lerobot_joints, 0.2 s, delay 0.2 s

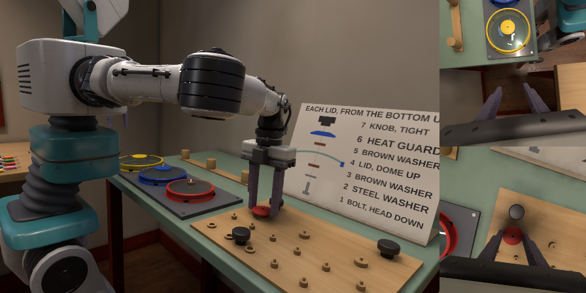R joints 68 90 -74 113 88 -84 19, 351 -447 24, -1 1 -100, 9 -100 -1, 55. L joints 83 90 -69 120 106 -97 -59, 330 377 134, 0 -17 -99, -100 1 0, 60. Torso joints 362. Base. Camera -190 -850 308, 67 71 -19, 73 -68 4
{"right_j1.pos": 67.8, "right_j2.pos": 89.6, "right_j3.pos": -74.4, "right_j4.pos": 113.4, "right_j5.pos": 87.6, "right_j6.pos": -84.3, "right_j7.pos": 18.9, "right_grip.pos": 43, "left_j1.pos": 83.0, "left_j2.pos": 90.4, "left_j3.pos": -68.8, "left_j4.pos": 119.9, "left_j5.pos": 105.8, "left_j6.pos": -97.3, "left_j7.pos": -58.6, "left_grip.pos": 47, "t1.pos": 361.6, "forward.pos": 0.0, "left.pos": 0.0, "turn_left.pos": 0.0}

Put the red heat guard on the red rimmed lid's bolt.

{"right_j1.pos": 73.2, "right_j2.pos": 89.2, "right_j3.pos": -67.2, "right_j4.pos": 115.7, "right_j5.pos": 92.7, "right_j6.pos": -95.5, "right_j7.pos": 21.1, "right_grip.pos": 39, "left_j1.pos": 83.0, "left_j2.pos": 90.4, "left_j3.pos": -68.9, "left_j4.pos": 119.8, "left_j5.pos": 105.8, "left_j6.pos": -97.2, "left_j7.pos": -58.7, "left_grip.pos": 47, "t1.pos": 361.6, "forward.pos": -0.1, "left.pos": 0.0, "turn_left.pos": 0.0}
